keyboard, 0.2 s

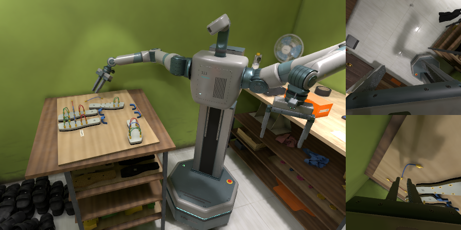R -569 744 1594, -49 79 -36, 79 24 -56, 26. L 451 514 721, 0 100 0, -91 0 42, 128. Base. Camera 833, 2 51 86, 100 -4 0

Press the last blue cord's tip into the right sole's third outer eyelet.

R> a4 f2 s1 k6 e5 l2
